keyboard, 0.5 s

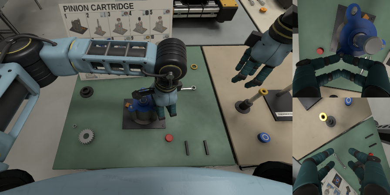R 284 327 260, -1 100 1, -49 0 -87, 34, tips 19 -25 131, 19 25 131, -19 25 131, -19 -25 131. L 49 441 215, -1 100 0, -26 0 97, 4, tips 19 10 109, 19 -10 109, -19 -6 109, -19 6 109. Base. Camera 543, 0 87 49, 100 0 0

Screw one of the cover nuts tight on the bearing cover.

R> x1 L> a8 s16 e58 x4 thumb 0 -2 -2 index 0 3 -3 middle 0 3 -3 ring 0 -3 -2
